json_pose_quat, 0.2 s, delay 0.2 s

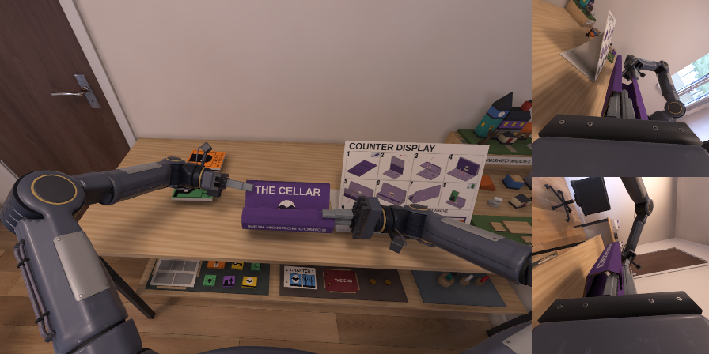R 442 -129 972, 1 100 0, 12 0 99, 8. L 529 78 976, -11 -99 -12, -72 0 69, 2. Base. Camera 55 4 1481, 71 4 -70, 6 -100 0
{"right": {"position": [0.442, -0.129, 0.972], "rotation": [0.041, -0.046, -0.704, -0.707], "gripper": 0.008}, "left": {"position": [0.529, 0.078, 0.976], "rotation": [0.625, 0.671, -0.330, 0.224], "gripper": 0.002}, "base": [0.000, 0.000, 0.000]}

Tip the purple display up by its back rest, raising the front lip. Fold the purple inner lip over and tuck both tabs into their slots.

{"right": {"position": [0.440, -0.129, 0.971], "rotation": [0.043, -0.045, -0.703, -0.708], "gripper": 0.000}, "left": {"rotation": [0.626, 0.670, -0.329, 0.223], "gripper": 0.000}}
